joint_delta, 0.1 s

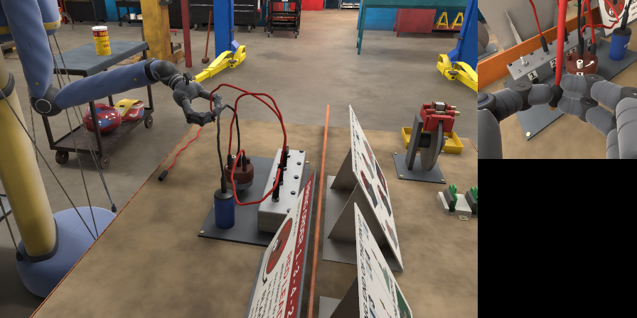R joints -4 -3 18 114 57 -36 87, 577 -661 196, 37 -83 -42, -92 -29 -25, 5, tips 0 -16 158, 15 12 160, -15 12 160. Torso joints 946. Base. Camera 172 -1796 686, 35 80 -48, 91 -41 -1

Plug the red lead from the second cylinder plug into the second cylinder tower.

R588489513420637596390495t500515491i500487492m500487492
